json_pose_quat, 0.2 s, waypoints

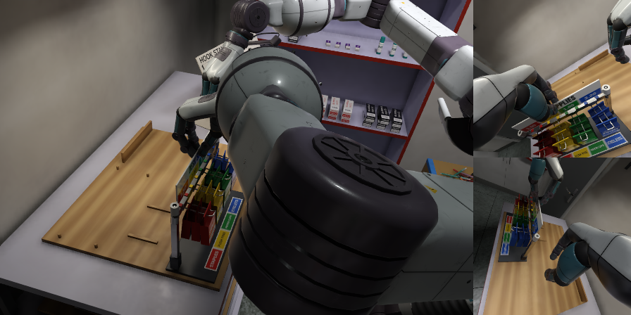R 724 -218 243, 0 0 -100, 50 87 0, 14, tips 21 34 153, 23 82 155, 9 55 93. L 701 20 263, 7 -1 -100, -100 -1 -7, 0, tips 21 -50 153, 33 -68 154, 9 -68 154. Base. Camera 482 660 756, 16 -78 -60, -96 -26 8
{"right": {"position": [0.724, -0.218, 0.243], "rotation": [0.002, -0.257, -0.966, 0.001], "gripper": 0.014, "thumb": [0.021, 0.034, 0.153], "index": [0.023, 0.082, 0.155], "middle": [0.009, 0.055, 0.093]}, "left": {"position": [0.701, 0.020, 0.263], "rotation": [0.020, -0.709, 0.704, -0.028], "gripper": 0.000, "thumb": [0.021, -0.050, 0.153], "index": [0.033, -0.068, 0.154], "middle": [0.009, -0.068, 0.154]}, "base": [0.000, 0.000, 0.000]}

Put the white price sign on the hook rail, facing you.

{"left": {"position": [0.701, 0.020, 0.256], "rotation": [0.020, -0.709, 0.704, -0.027], "thumb": [0.023, -0.070, 0.145], "index": [0.031, -0.057, 0.150], "middle": [0.008, -0.058, 0.149]}}
